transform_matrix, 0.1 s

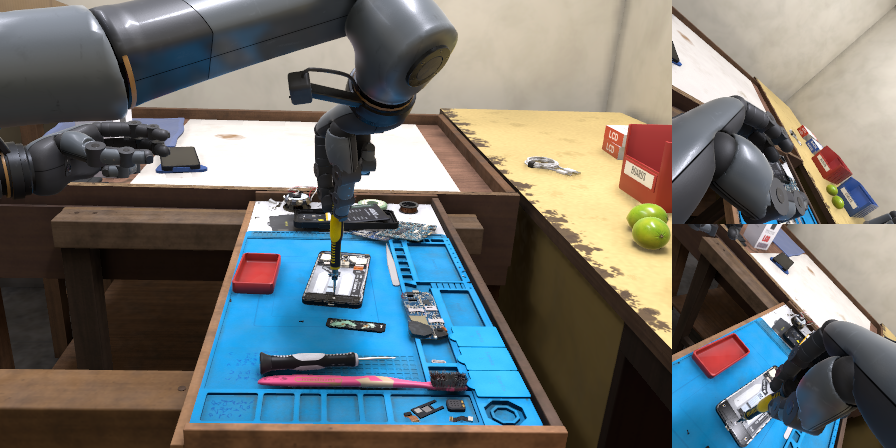R 723 -150 128, 1 7 -100, 12 99 8, 4, tips 16 35 123, 24 56 125, 6 54 125, -14 43 56. L 549 23 160, 89 -45 -2, -45 -89 -5, 43, tips 17 -17 124, 26 -76 125, 6 -76 125, -13 -40 67. Camera 451 -746 353, 39 85 -36, 91 -40 3
right matrix: -0.992 0.123 0.013 0.723 0.124 0.990 0.075 -0.150 -0.004 0.076 -0.997 0.128; gripper: 0.004; thumb: 0.016 0.035 0.123; index: 0.024 0.056 0.125; middle: 0.006 0.054 0.125; ring: -0.014 0.043 0.056
left matrix: 0.000 -0.454 0.891 0.549 -0.052 -0.890 -0.454 0.023 0.999 -0.046 -0.024 0.160; gripper: 0.043; thumb: 0.017 -0.017 0.124; index: 0.026 -0.076 0.125; middle: 0.006 -0.076 0.125; ring: -0.013 -0.040 0.067

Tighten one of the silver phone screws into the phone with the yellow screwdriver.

right matrix: -0.992 0.123 0.012 0.723 0.124 0.990 0.075 -0.150 -0.003 0.076 -0.997 0.128; gripper: 0.000; thumb: 0.019 0.046 0.120; index: 0.024 0.049 0.122; middle: 0.006 0.049 0.122
left ring: -0.013 -0.040 0.066
